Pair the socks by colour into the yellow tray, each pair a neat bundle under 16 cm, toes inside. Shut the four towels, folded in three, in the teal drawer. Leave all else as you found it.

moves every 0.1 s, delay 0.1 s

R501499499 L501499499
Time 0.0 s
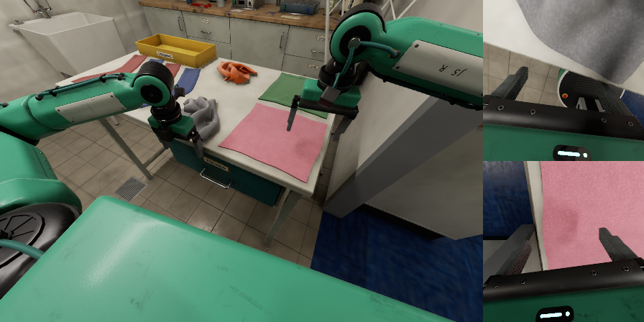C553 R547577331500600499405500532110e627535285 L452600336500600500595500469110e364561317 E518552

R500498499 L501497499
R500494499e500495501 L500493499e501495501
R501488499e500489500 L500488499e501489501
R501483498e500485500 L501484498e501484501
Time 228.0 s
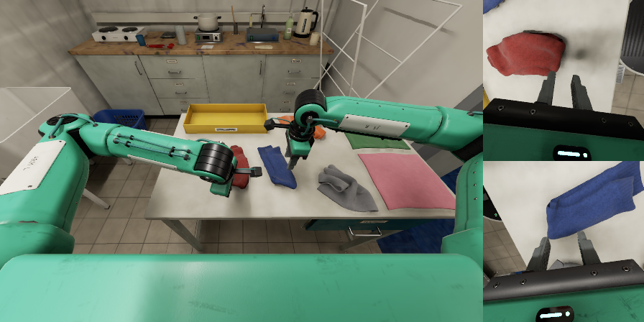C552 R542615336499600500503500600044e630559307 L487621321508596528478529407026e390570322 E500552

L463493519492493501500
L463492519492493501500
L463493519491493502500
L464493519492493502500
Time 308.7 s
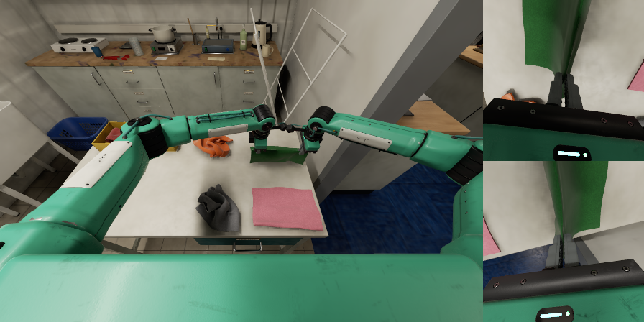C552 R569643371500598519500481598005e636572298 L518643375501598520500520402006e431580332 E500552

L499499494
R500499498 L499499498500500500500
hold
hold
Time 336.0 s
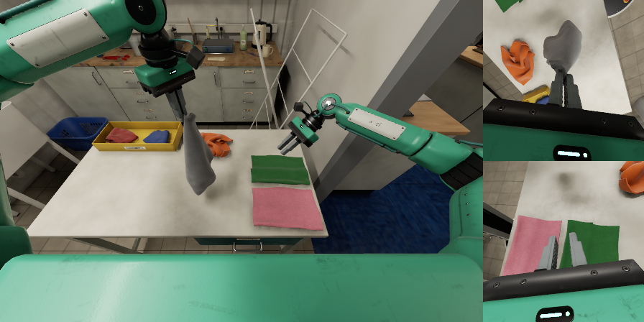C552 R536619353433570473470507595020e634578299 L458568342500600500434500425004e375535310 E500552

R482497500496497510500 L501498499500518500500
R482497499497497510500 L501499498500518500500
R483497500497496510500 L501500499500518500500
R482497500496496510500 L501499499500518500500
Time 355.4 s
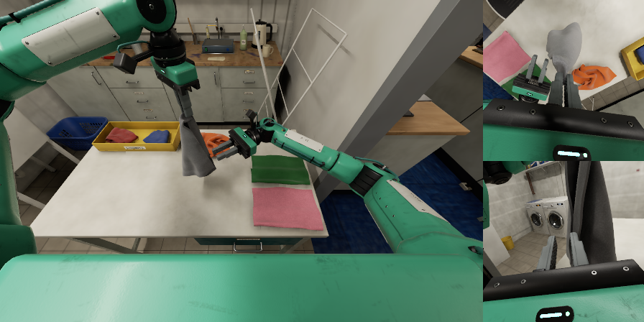C552 R478603335416500446446501584022e600607311 L462568343500600500429500571004e378536313 E500552

hold
hold
hold
hold
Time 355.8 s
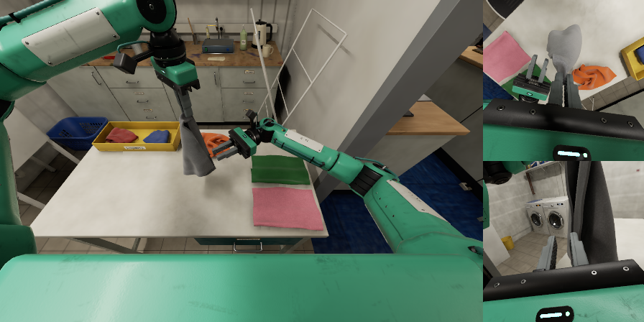C552 R478603335416500446446501584022e600607311 L462568343500600500429500571004e378536313 E500552

hold
hold
hold
hold
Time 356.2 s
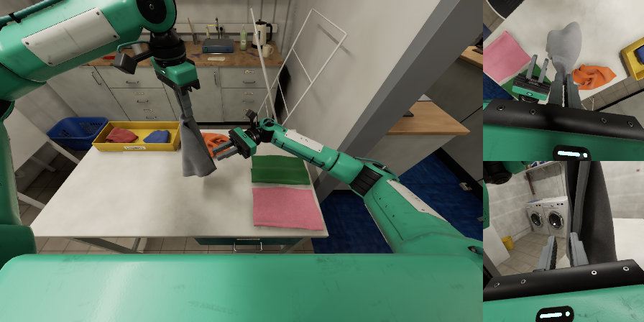C552 R478603335416500446446501584022e600607311 L462568343500600500429500571004e378536313 E500552

hold
hold
hold
R500491499
R500483501
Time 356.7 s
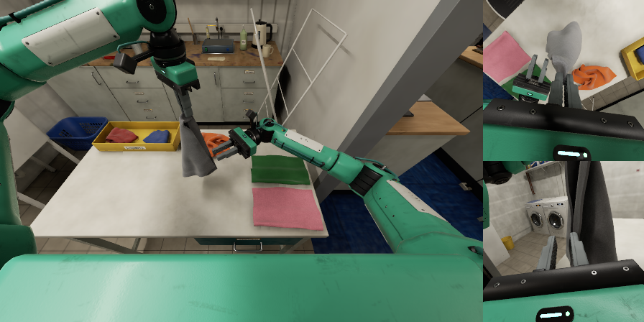C552 R478603335416500446446501584022e600607312 L462568343500600500429500571004e378536313 E500552

R499475502
R498469503
R498468502
R497472501
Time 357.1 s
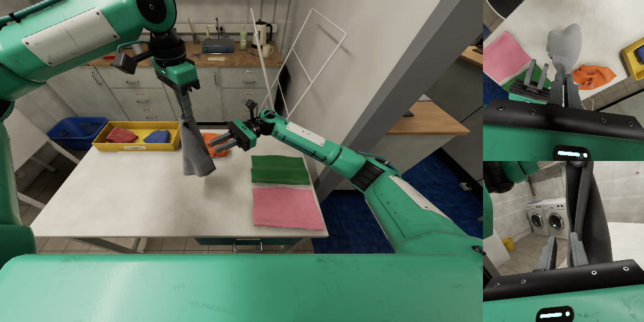C552 R477591337416500446446501584022e599602315 L462568343500600500429500571004e378536313 E500552

R495478498
R492485496
R490490494
R490493493
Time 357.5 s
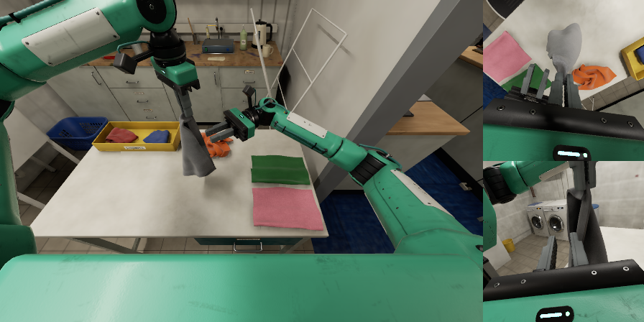C552 R474583336416500446446501584022e597599317 L462568343500600500429500571004e378536313 E500552

R489496492
R489498492e493498504
R489499491
R489499491
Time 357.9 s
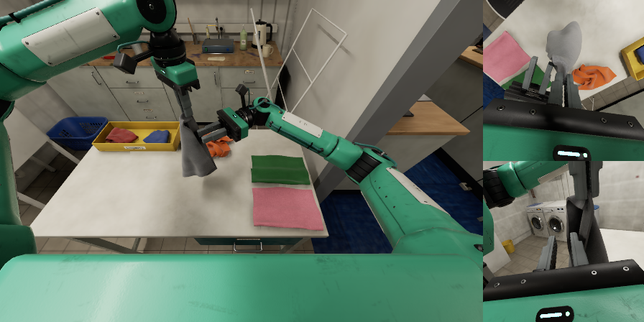C552 R469581334416500446446501584022e594598319 L462568343500600500429500571004e378536313 E500552

R491500492
R494500494
hold
hold
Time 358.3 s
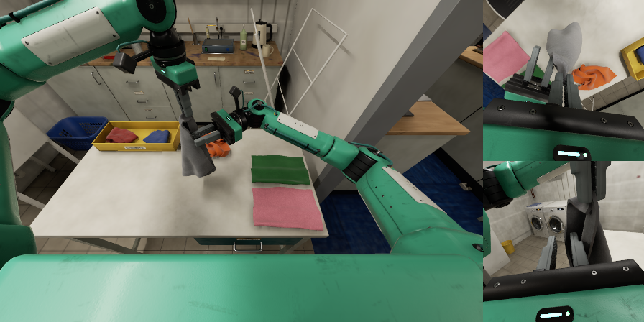C552 R465582331416500446446501584022e593599319 L462568343500600500429500571004e379536313 E500552

R501499499
hold
hold
hold
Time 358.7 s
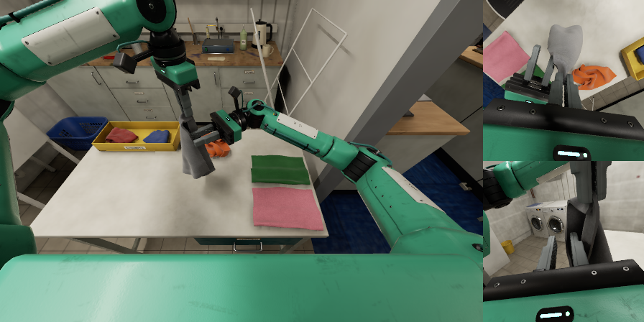C552 R465582331416500446446501584022e592599319 L462568343500600500429500571004e378536313 E500552

hold
hold
hold
hold
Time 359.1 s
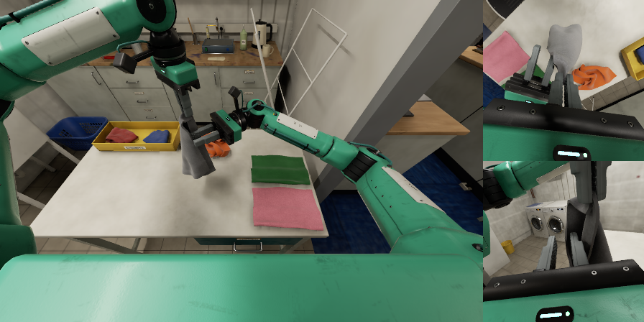C552 R465582331416500446446501584022e592599319 L462568343500600500429500571004e378536313 E500552

hold
hold
hold
hold
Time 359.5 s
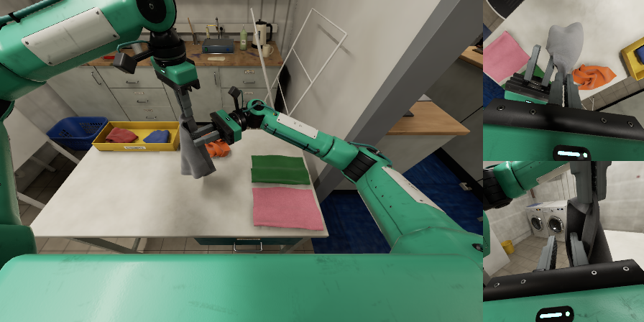C552 R465582331416500446446501584022e592599319 L462568343500600500429500571004e378536313 E500552

hold
hold
hold
hold
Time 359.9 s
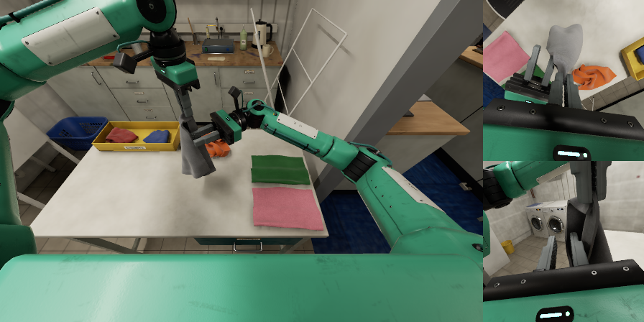C552 R465582331416500446446501584022e592599319 L462568343500600500429500571004e378536313 E500552

hold
hold
hold
hold
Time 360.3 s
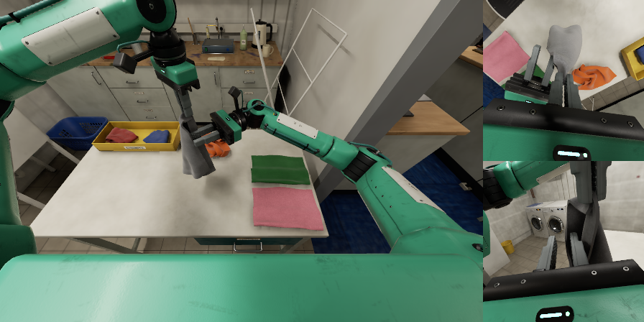C552 R465582331416500446446501584022e592599319 L462568343500600500429500571004e378536313 E500552

hold
hold
R501502499
R500506499
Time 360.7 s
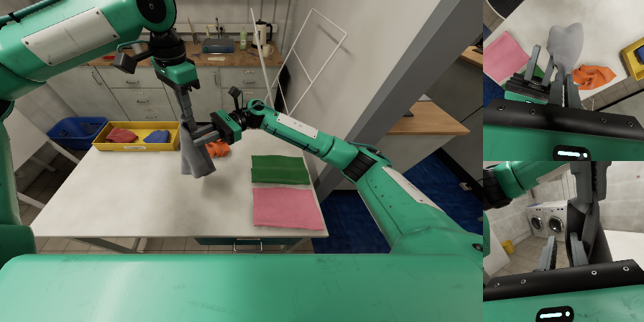C552 R465582331416500446446501584022e592599319 L462568343500600500429500571004e378536313 E500552

R500511499
R500514499
R501515498
R501515498
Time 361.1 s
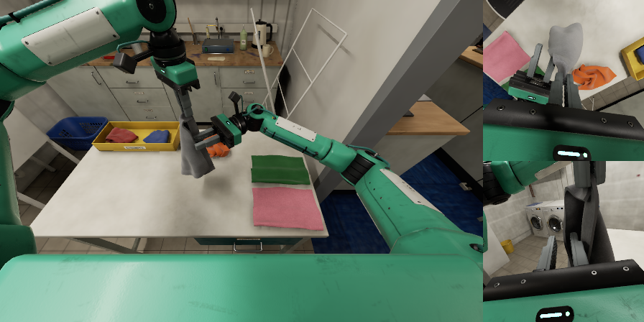C552 R465587331416500446446501584022e592602317 L462568343500600500429500571004e378536313 E500552

R501515499
R501515499
R501515498
R502515498
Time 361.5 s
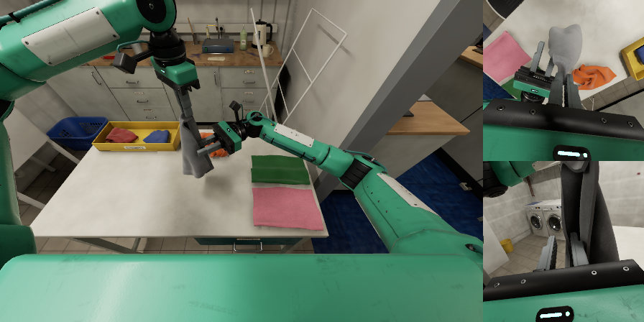C552 R465594331416500446446501584022e592606316 L462568343500600500429500571004e378536313 E500552

R502515498
R502515498
R502515498e500504497
R502515497
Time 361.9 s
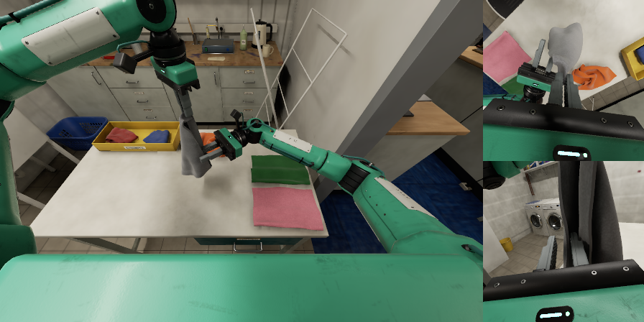C552 R466601331416500446446501584022e592609314 L462568343500600500429500571004e378536313 E500552

R503514497
R503515498
R503515498
R503514497
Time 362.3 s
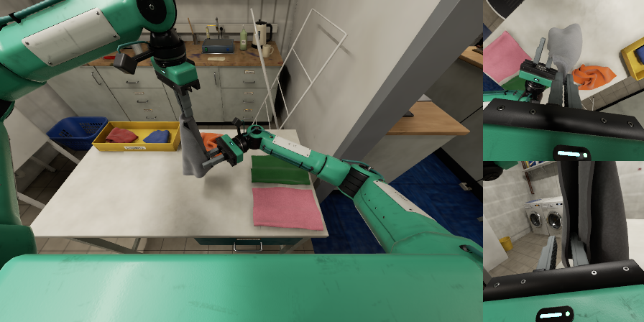C552 R467609330416500446446501584022e592612311 L462568343500600500429500571004e378536313 E500552

R503511498
R502508498
hold
hold
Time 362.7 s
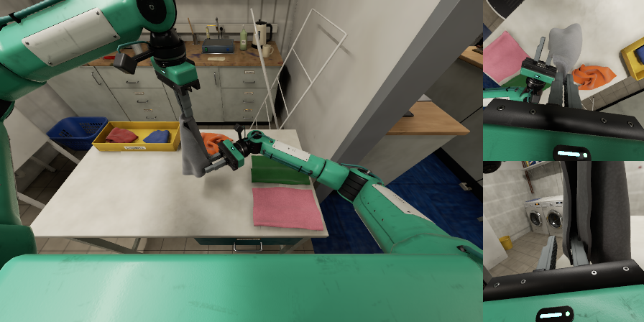C552 R467613329416500446446501584022e593613310 L462568343500600500429500571004e378536313 E500552

R500499499
hold
hold
R501499499
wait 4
R500501499500500500478
R500503499
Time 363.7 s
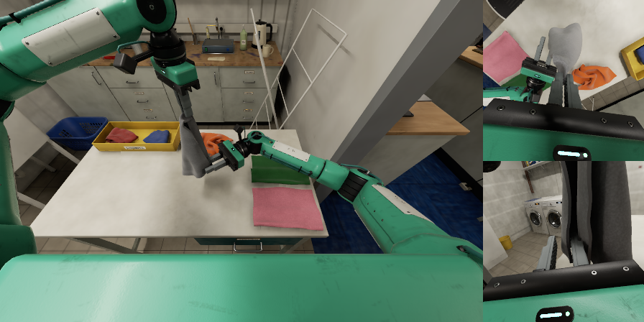C552 R467614330416500446446501584022e592614310 L462568343500600500429500571004e378536313 E500552

R500503499
R501501500
R501500500
hold
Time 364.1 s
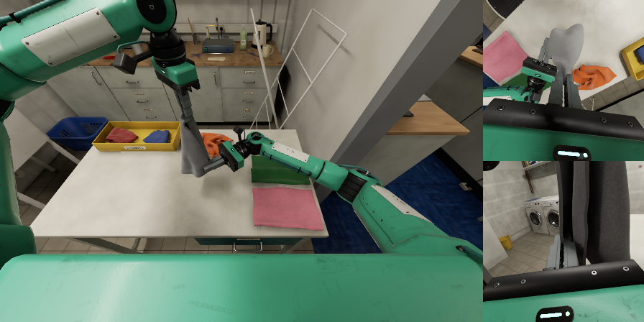C552 R467615330416500446446501584003e592614310 L462568343500600500429500571004e378536313 E500552

hold
hold
hold
hold
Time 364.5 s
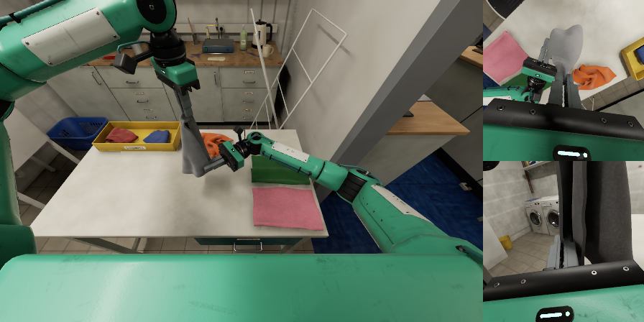C552 R467615330416500446446501584003e592614310 L462568343500600500429500571004e378536313 E500552

hold
hold
hold
hold
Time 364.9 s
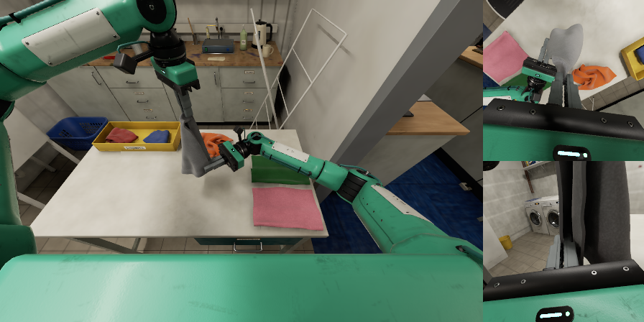C552 R467615330416500446446501584003e592614310 L462568343500600500429500571004e378536313 E500552

hold
hold
hold
hold
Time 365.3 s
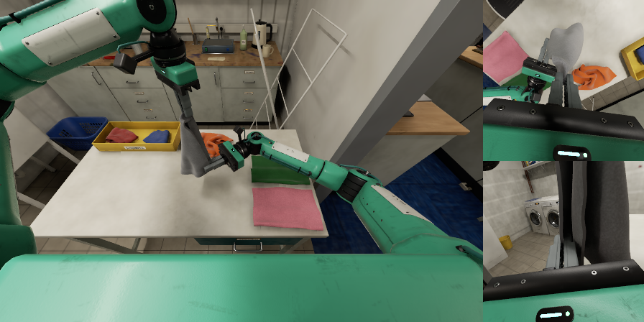C552 R467615330416500446446501584003e592614310 L462568343500600500429500571004e378536313 E500552

hold
hold
hold
hold
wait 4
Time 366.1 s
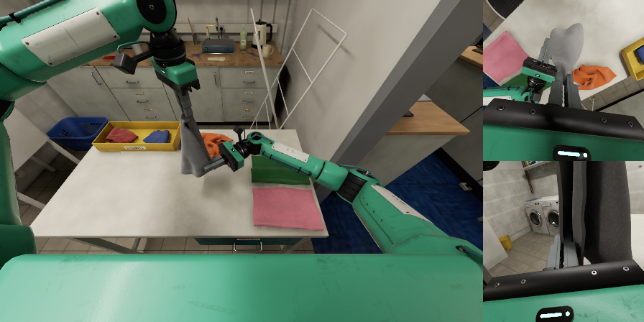C552 R467615330416500446446501584003e592614310 L462568343500600500429500571004e378536313 E500552

hold
hold
hold
hold
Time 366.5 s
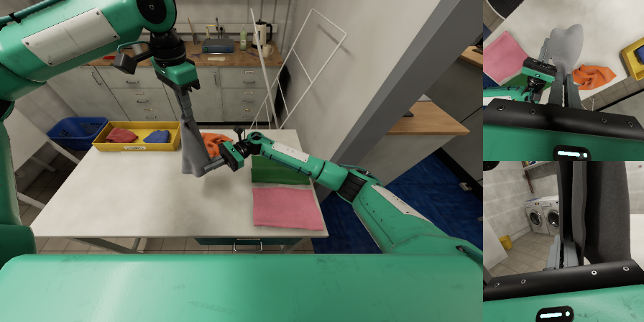C552 R467615330416500446446501584003e592614310 L462568343500600500429500571004e378536313 E500552

hold
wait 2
R502499499502501498500 L499499499500497500500
R503499499503502496500 L498500498500493500500
R505498499503504494500 L497501497500488500500
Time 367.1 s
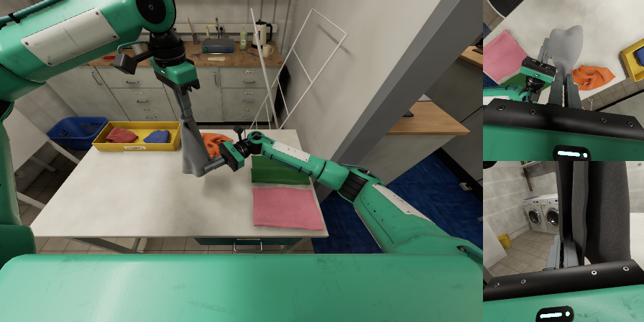C552 R468615330415504447447501585003e594612310 L462568343500600500426500567004e378536312 E500552

R507498499504505493500 L495502497500485501500
R507498499505505492500 L495502497500485501500
R507498499505505491500 L495502497500484500500
R508498499505505491500 L495502497500483500500e494498495
